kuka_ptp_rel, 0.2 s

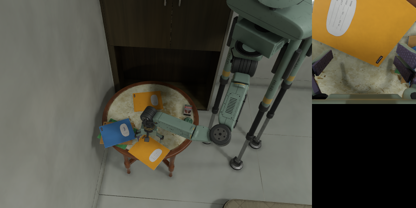R joints -30 63 98 99 118 86 -109, 661 -205 561, 0 -1 -100, 60 -80 1, 120. Torso joints 592. Base. Camera 1202 410 1933, -43 -45 -79, -72 69 0

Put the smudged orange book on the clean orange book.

PTP_REL {A1 0.08, A2 -0.08, A3 0.05, A4 0.13, A5 0.09, A6 0.03, A7 -0.23}
